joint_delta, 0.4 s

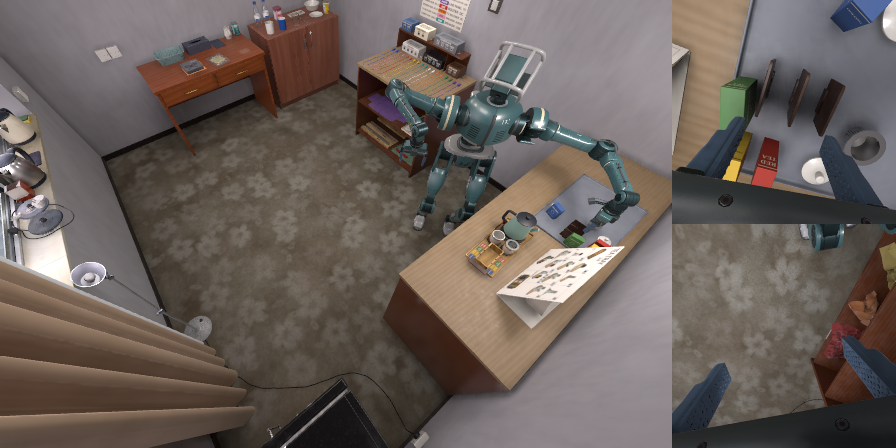R joints -7 111 12 128 109 -81 40, 325 -342 204, 0 0 -100, 0 100 0, 110. L joints 84 76 -84 73 89 -89 55, 442 565 126, 1 0 -100, -85 52 -1, 74. Torso joints 367. Base. Camera 1501 -378 1298, -51 -18 -84, -30 95 -3

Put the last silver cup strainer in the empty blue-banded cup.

R500501500500500500500500 L454604498499522542396500 B500500500
